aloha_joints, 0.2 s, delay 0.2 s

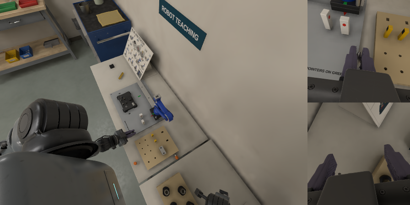R joints 13 40 -56 120 17 -103 90, 395 -228 974, 33 -38 -86, -77 -64 0, 94. L joints -58 17 -7 101 19 15 15, 175 329 831, 86 7 -50, 5 -100 -6, 11. Torso joints 577. Base. Head 61 61. Camera 191 57 1692, 23 42 -88, 88 -48 0
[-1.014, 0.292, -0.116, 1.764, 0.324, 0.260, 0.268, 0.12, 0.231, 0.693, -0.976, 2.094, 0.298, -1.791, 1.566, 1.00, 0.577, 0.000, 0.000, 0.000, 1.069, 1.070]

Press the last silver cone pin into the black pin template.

[-0.944, 0.195, -0.086, 1.505, 0.384, 0.747, 0.368, 0.00, 0.232, 0.692, -0.977, 2.094, 0.297, -1.791, 1.566, 1.00, 0.577, 0.000, 0.000, 0.000, 1.067, 1.070]
